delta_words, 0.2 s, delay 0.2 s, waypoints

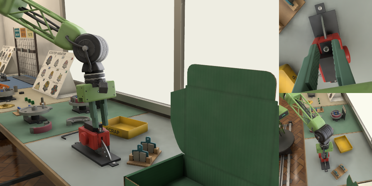R -126 292 852, 8 99 -11, -78 0 -63, 23. Base. Camera 395, 0 21 98, 100 2 0

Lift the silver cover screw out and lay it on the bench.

R down 3 tipaway 0 B500500500
